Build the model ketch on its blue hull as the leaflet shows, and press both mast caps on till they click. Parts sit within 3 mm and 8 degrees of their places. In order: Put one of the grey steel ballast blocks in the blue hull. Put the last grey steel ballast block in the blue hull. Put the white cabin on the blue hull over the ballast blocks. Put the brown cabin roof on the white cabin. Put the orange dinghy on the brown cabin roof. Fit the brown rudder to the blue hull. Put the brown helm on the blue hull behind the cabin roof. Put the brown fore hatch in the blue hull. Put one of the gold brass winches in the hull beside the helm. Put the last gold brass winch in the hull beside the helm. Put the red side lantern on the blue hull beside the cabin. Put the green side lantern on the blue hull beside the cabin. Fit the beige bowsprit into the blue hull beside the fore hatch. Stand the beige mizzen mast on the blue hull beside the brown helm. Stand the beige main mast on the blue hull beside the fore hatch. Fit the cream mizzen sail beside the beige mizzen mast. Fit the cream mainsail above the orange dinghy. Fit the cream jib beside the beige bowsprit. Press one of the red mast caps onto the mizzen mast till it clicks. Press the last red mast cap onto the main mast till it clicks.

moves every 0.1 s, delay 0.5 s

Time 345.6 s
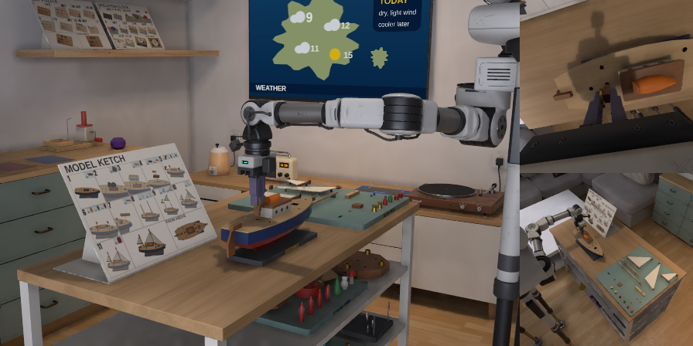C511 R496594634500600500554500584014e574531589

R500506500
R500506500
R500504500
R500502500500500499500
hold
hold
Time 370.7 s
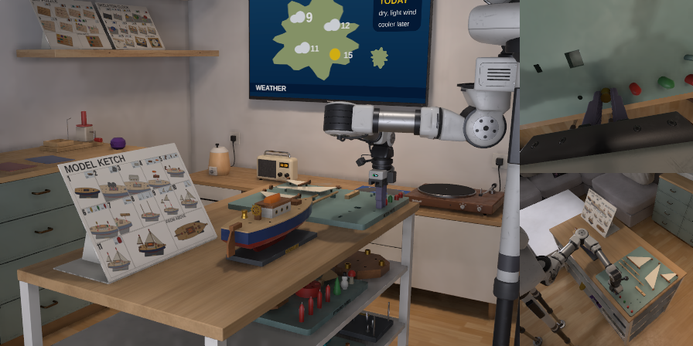C511 R598624743501600499554500584016e552542669

R471479464500500500500
R465485457
R465486455e502493438
R465486455
R465486456
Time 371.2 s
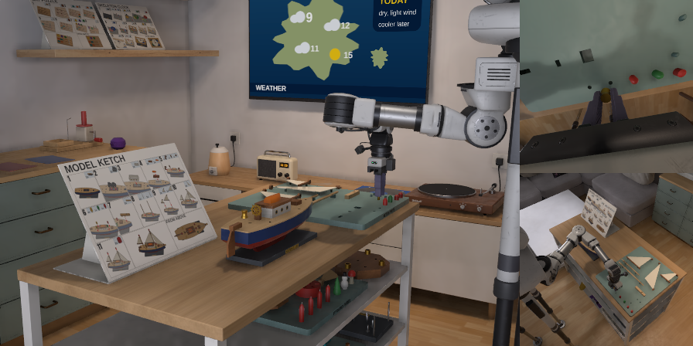C511 R595612741501600500554500584016e552536665

R465486456
R465486456
R465486455
R465486456
R465487456
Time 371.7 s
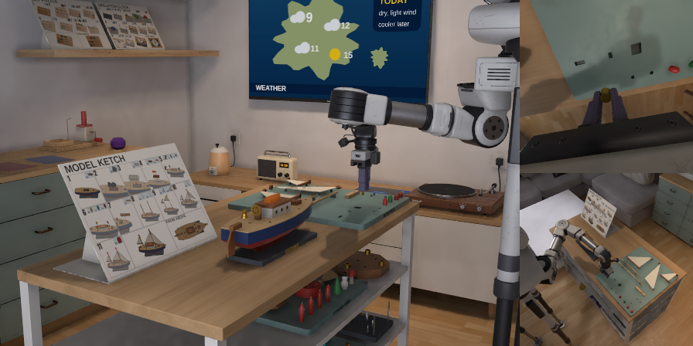C511 R578604719501600500554499584016e552531636

R465486456
R465486455
R465487455e523501469
R465488455
R465489456
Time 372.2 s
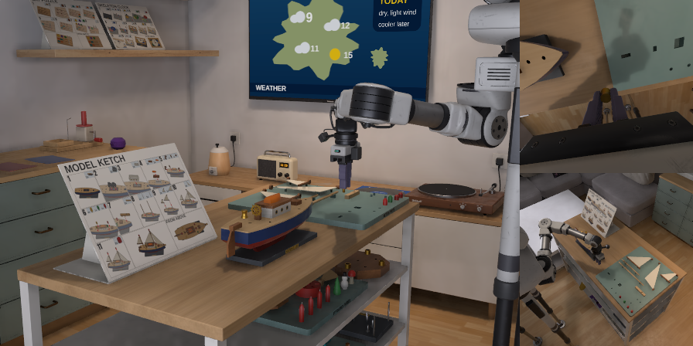C511 R560596696502600500554499584016e561527609

R465490456
R465493455
R465495455
R465498454
R465502455
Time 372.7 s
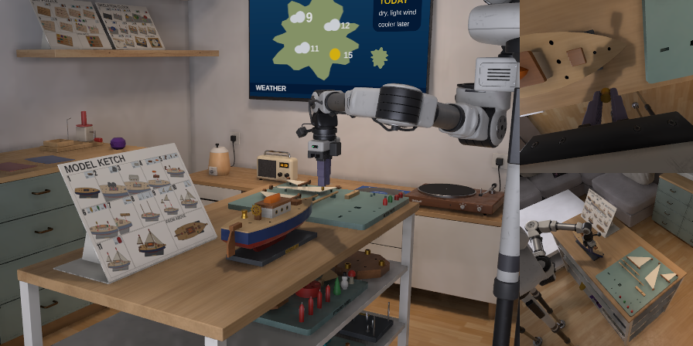C511 R541590674502600500554499584016e574526591

R465506455
R465509455
R466512457
R473517467
R482522478
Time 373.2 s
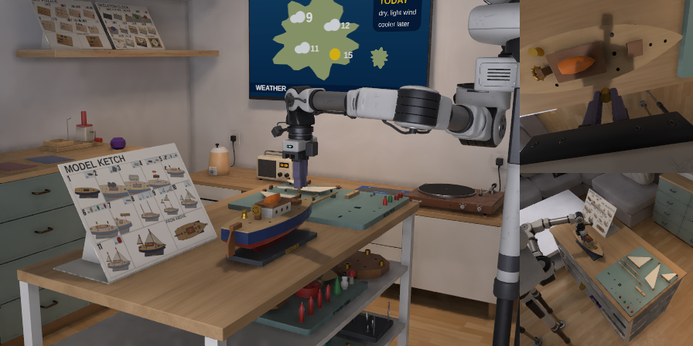C511 R523587651502600500554499584016e581527583

R491519490
R497511497
R500504500
hold
hold
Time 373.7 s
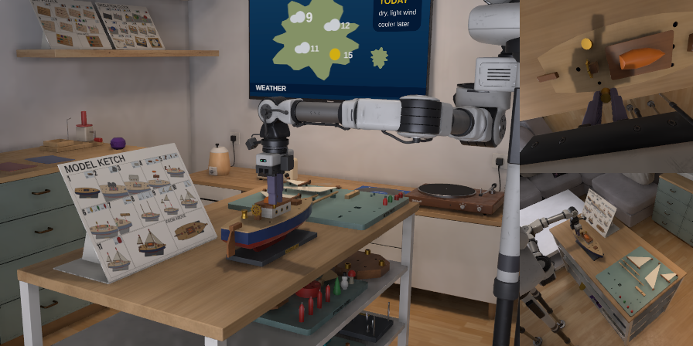C511 R507593630502600500554499584016e582532581

R500503501499499500500
R500507501
R500508501
R500508500
R500510500
R500511500
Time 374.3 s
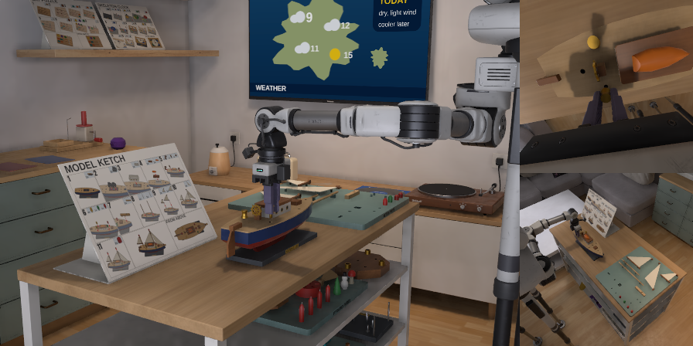C511 R505598629501600500554500584016e582534581

R500508500
hold
hold
R500501500500500499510
hold
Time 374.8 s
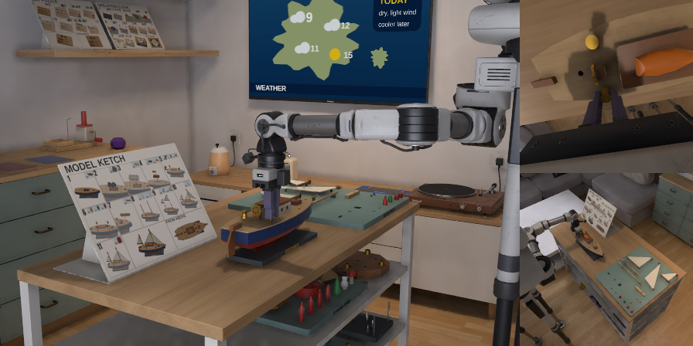C511 R505602629501600499553500585016e581536581

hold
hold
R500493500
R500482500
R505475507500500501496
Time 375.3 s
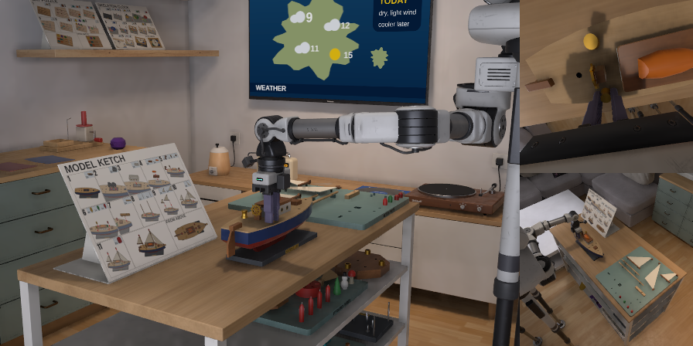C511 R505603629502600499553500585016e581537582

R514476518e504490498
R523483530
R529492538
R532498543
R533502545
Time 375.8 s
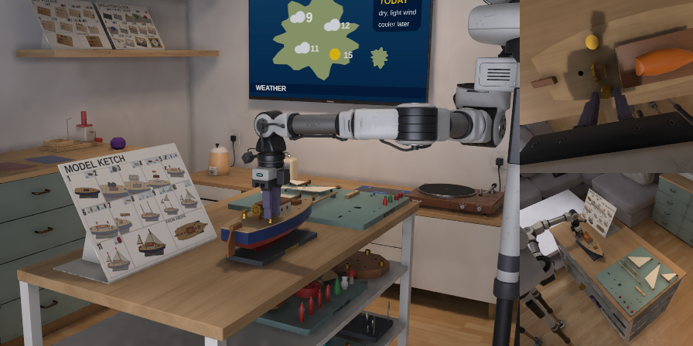C511 R506599629502600499553500585026e581535582

R534504545
R534506545
R533507545
R533507544501501500500
R533507544
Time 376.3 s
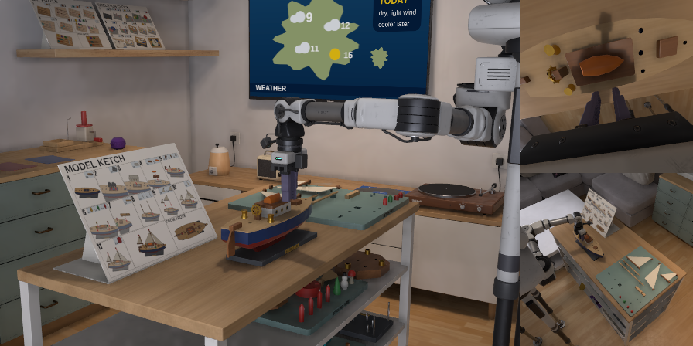C511 R519593646501600499553501585022e582531582

R533508544e481503521
R533508545e478505526
R534508545
R534508544
R533508544
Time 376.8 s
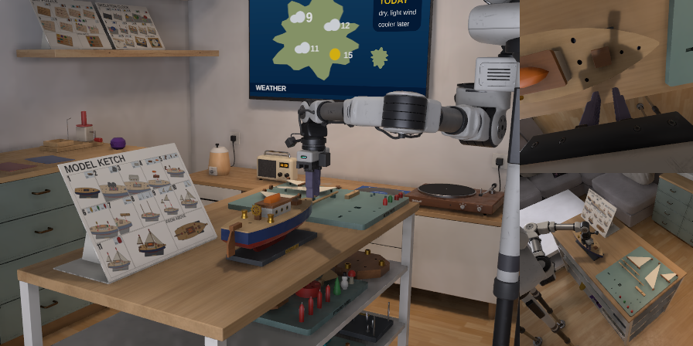C511 R535596667501600499554500584022e576530588

R533508545
R533508545
R534507544
R534507544e482507548
R534508544501500500500e485508551
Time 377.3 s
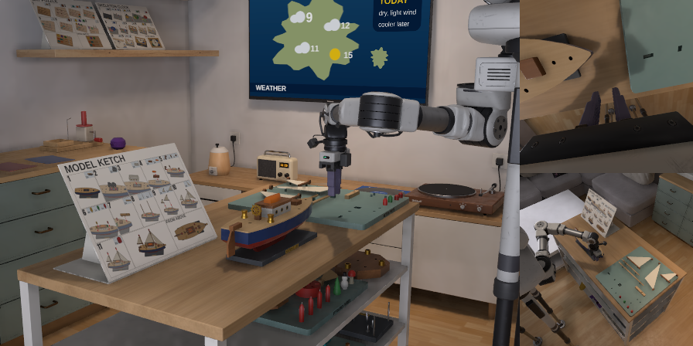C511 R554601692501600499554500584022e565531601

R533508544e488507552
R534507544e492506556
R534507545e495508558
R534508545
R534508544
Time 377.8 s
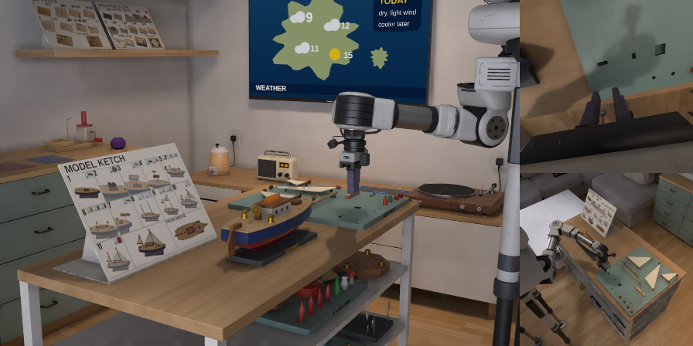C511 R572605714501600499554500584022e554533624

R534508543
R533507543
R528510536
R518515524
R509514512
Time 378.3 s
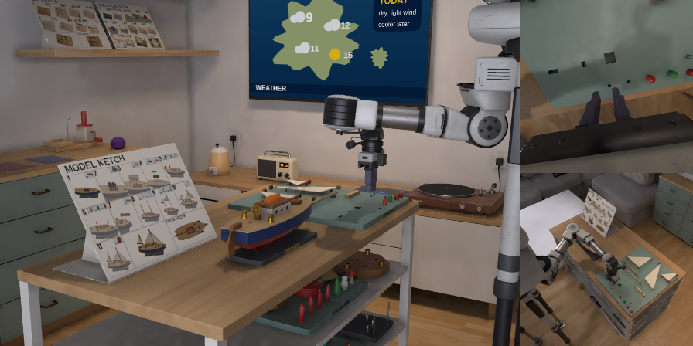C511 R589609737500600499554500584022e550536653

R503508504
hold
hold
hold
R499507500
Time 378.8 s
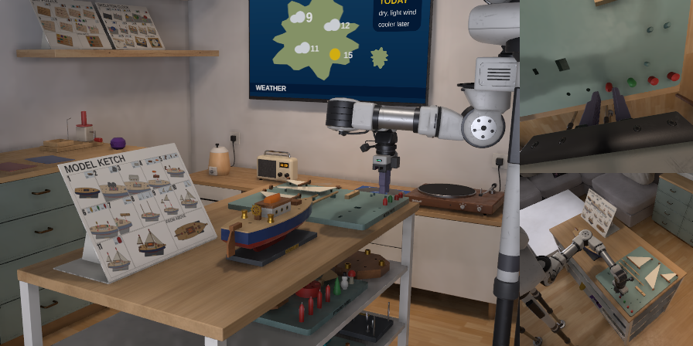C511 R602615754500600499554500584022e555540678

R499515500
R499518500
R499515501
R500508500
R500503500
hold
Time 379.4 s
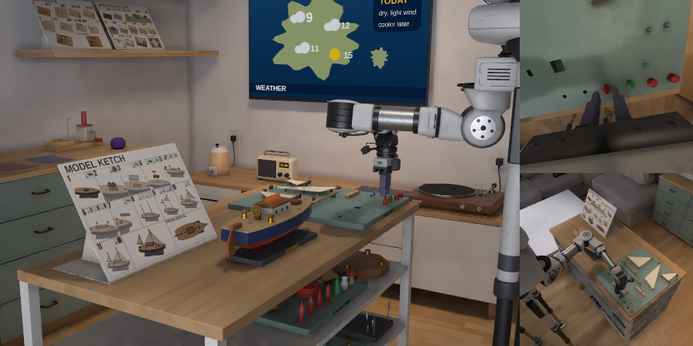C511 R603616755500600500554500584022e555541679

R500500500500500501478
hold
R500500500500500500500
hold
hold
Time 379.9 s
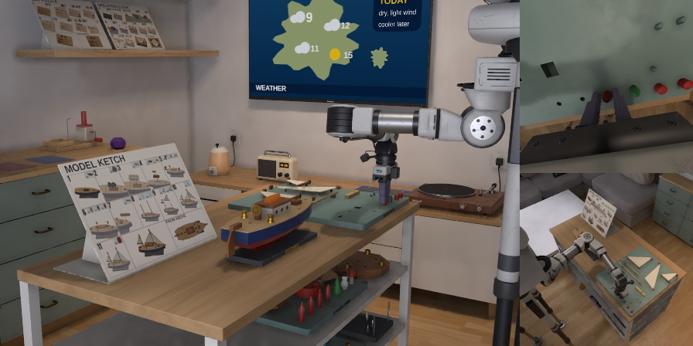C511 R602622755500600500554500584022e555545680

hold
hold
hold
R500491500
R499482500
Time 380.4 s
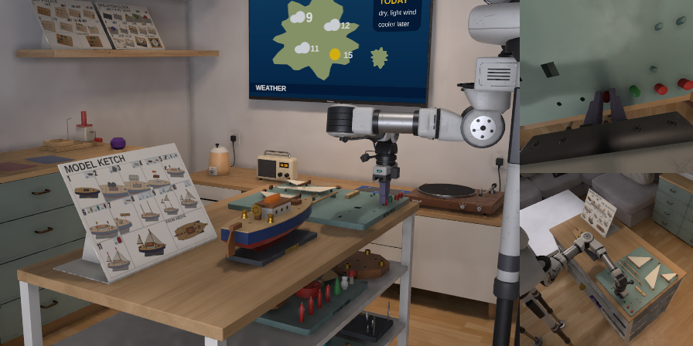C511 R602622755500600500554500584014e555544680

R496471496
R490466490
R477471480
R465482469
R458489463e490495446
R457490462e493498445
R458490462e497495447
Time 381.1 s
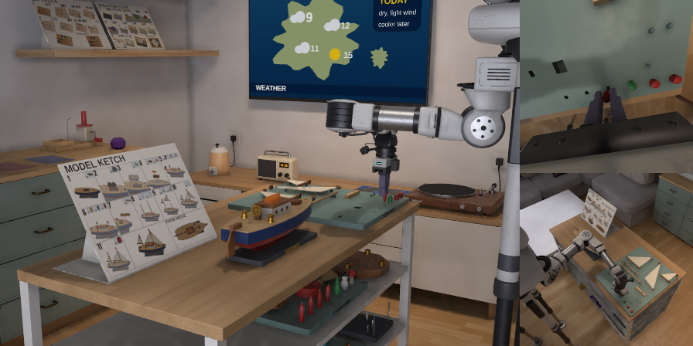C511 R601614754500600500554500584014e555541679

R458489463e500493448
R457489463
R457490462
R458490462
R458490462
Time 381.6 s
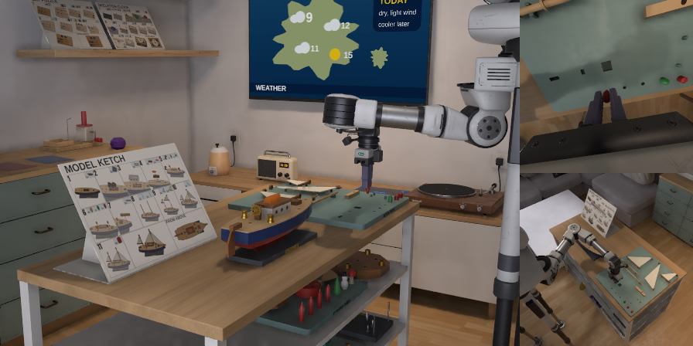C511 R583605737500600500554500584014e551536656

R458490463
R458490462
R458490462
R458491462
R458491463
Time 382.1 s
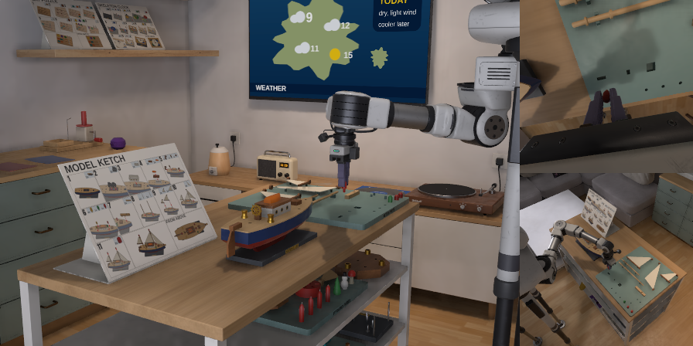C511 R561600718500600500554500584014e553532631

R458492462e511502478
R458492462
R458493462
R457494463
R459497464
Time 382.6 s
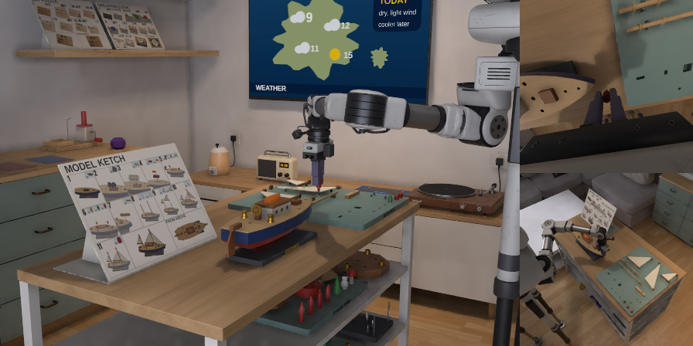C511 R539595699500600500554500584014e559530612

R468506471
R478514480
R489515490
R496510497
R500504500
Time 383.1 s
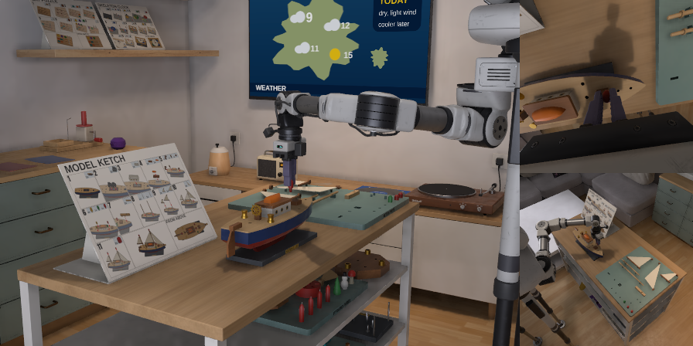C511 R517591680501600500554500584014e564531603

hold
hold
hold
R500503501
R500507501
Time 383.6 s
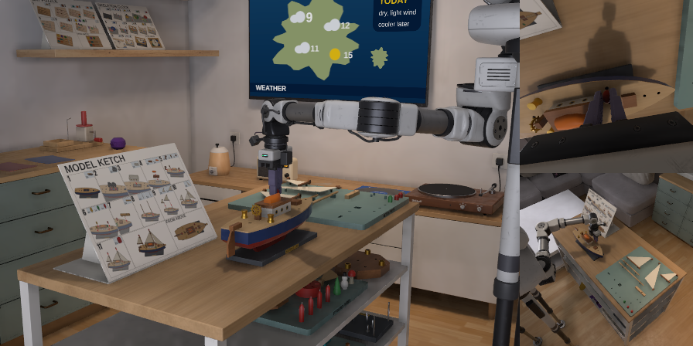C511 R509596673500600500554500584014e564534601

R499509500
R499508500
R500509500
R500511500
R500508500
hold
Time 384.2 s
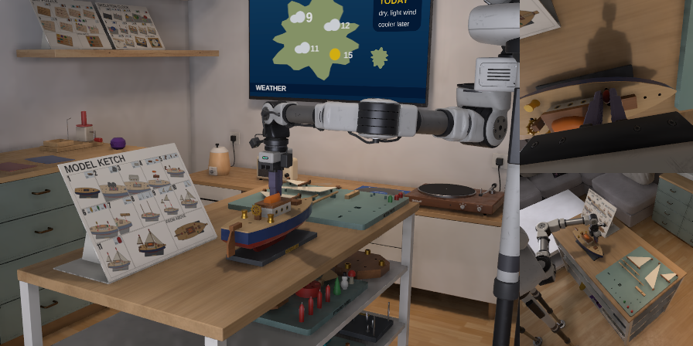C511 R509598673500600500554500584014e564535602

hold
R500501500
hold
R500502500
hold
